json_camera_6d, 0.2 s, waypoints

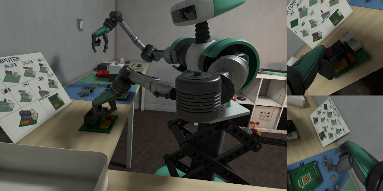R -251 -260 1030, -5 95 31, -84 13 -53, 25, tips 15 19 124, 15 74 125, 6 44 74, -10 40 66, -21 39 60. L -166 95 749, -6 95 31, 99 10 -11, 0, tips 21 -44 80, 17 -48 125, 6 -44 74, -10 -40 66, -22 -38 60. Base. Camera 379, 6 -95 -31
{"right": {"position": [-0.251, -0.260, 1.030], "rotation": [0.542, 0.291, -0.788, -0.839, 0.128, -0.530], "gripper": 0.025, "thumb": [0.015, 0.019, 0.124], "index": [0.015, 0.074, 0.125], "middle": [0.006, 0.044, 0.074], "ring": [-0.010, 0.040, 0.066], "little": [-0.021, 0.039, 0.060]}, "left": {"position": [-0.166, 0.095, 0.749], "rotation": [0.136, -0.298, 0.945, 0.989, 0.100, -0.111], "gripper": 0.000, "thumb": [0.021, -0.044, 0.080], "index": [0.017, -0.048, 0.125], "middle": [0.006, -0.044, 0.074], "ring": [-0.010, -0.040, 0.066], "little": [-0.022, -0.038, 0.060]}, "base": [0.000, 0.000, 0.000]}

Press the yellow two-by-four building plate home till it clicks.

{"right": {"position": [-0.251, -0.261, 1.030], "rotation": [0.542, 0.290, -0.788, -0.838, 0.128, -0.530], "gripper": 0.024, "thumb": [0.015, 0.019, 0.124], "index": [0.015, 0.075, 0.125], "middle": [0.007, 0.044, 0.073], "ring": [-0.010, 0.040, 0.066], "little": [-0.021, 0.039, 0.060]}, "left": {"position": [-0.166, 0.103, 0.752], "rotation": [0.136, -0.299, 0.945, 0.989, 0.102, -0.110], "gripper": 0.000, "thumb": [0.021, -0.044, 0.080], "index": [0.017, -0.048, 0.125], "middle": [0.006, -0.044, 0.074], "ring": [-0.010, -0.040, 0.067], "little": [-0.022, -0.038, 0.060]}, "base": [0.000, 0.000, 0.000]}
